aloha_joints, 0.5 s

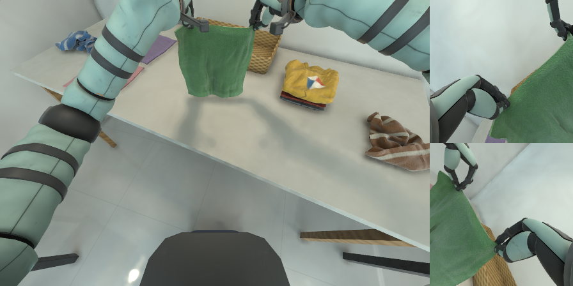R joints 96 61 -62 93 71 -50 55, 698 -113 261, 43 21 -88, 79 38 48, 0, tips 13 40 102, 18 48 106, 4 39 101. L joints 81 30 -29 92 48 -97 72, 698 69 264, 48 -4 -88, -87 9 -48, 0, tips 11 -43 100, 18 -41 103, 2 -47 105. Torso joints 153. Base. Head 0 45. Camera 201 -1 467, 51 0 -86, 0 -100 0
[1.416, 0.529, -0.502, 1.607, 0.831, -1.700, 1.255, 0.00, 0.011, -0.043, 0.100, 0.018, -0.041, 0.103, 0.002, -0.047, 0.105, 1.673, 1.070, -1.085, 1.616, 1.233, -0.875, 0.957, 0.00, 0.013, 0.040, 0.102, 0.018, 0.048, 0.106, 0.004, 0.039, 0.101, 0.153, 0.000, 0.000, 0.000, -0.001, 0.780]

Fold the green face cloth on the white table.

[1.385, 0.534, -0.485, 1.740, 0.906, -1.864, 1.355, 0.00, 0.017, -0.062, 0.088, 0.016, -0.026, 0.094, 0.004, -0.036, 0.099, 1.668, 1.135, -1.074, 1.768, 1.219, -0.965, 1.083, 0.00, 0.017, 0.063, 0.088, 0.016, 0.025, 0.094, 0.004, 0.036, 0.100, 0.152, 0.000, 0.000, 0.000, 0.001, 0.779]
